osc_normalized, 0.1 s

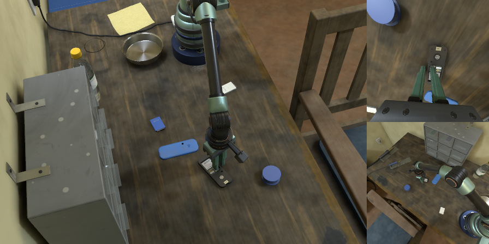R 502 -72 16, -8 1 -100, 37 -93 -4, 13. Camera 1117 -263 1067, -60 10 -79, 25 97 -7

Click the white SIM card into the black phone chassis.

[0.000, 0.000, -0.004, 0.000, 0.000, 0.000, 0.67]
